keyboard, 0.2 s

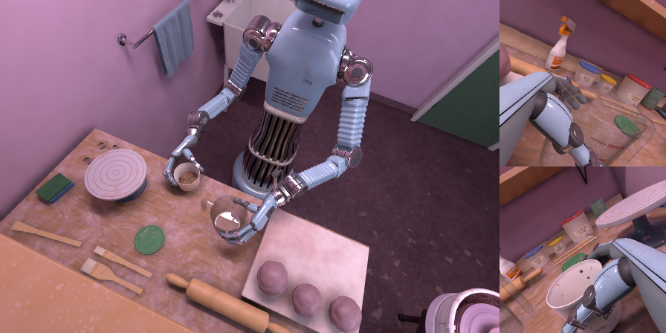R -145 795 388, 57 34 -74, -79 0 -61, 92, tips 16 35 129, 25 144 128, 6 144 127, -11 142 122, -28 142 106. L 26 758 219, -86 43 27, 30 0 95, 107, tips 16 -30 128, 25 -153 127, 6 -153 127, -11 -151 122, -28 -153 105. Camera 850, 10 87 48, 99 -12 0

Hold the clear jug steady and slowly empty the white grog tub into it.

R> r1 x15 index -1 -1 0 L> x16 little 0 2 0
